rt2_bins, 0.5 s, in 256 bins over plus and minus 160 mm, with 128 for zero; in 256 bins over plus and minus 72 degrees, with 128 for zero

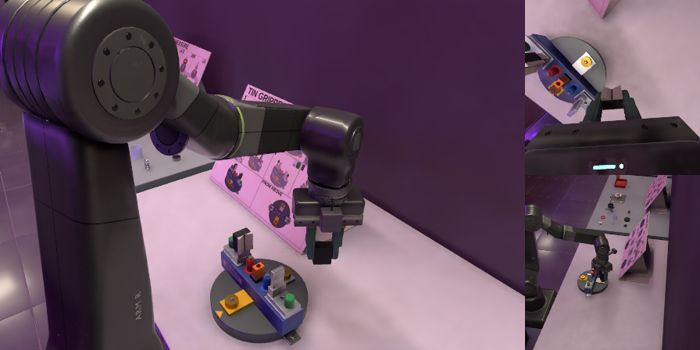R 487 70 145, 0 0 -100, 81 -59 0, 32. Base. Camera 83 -276 613, 53 68 -51, 79 -61 0

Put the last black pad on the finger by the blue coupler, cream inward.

0 90 138 147 127 128 165 205 128 128 128
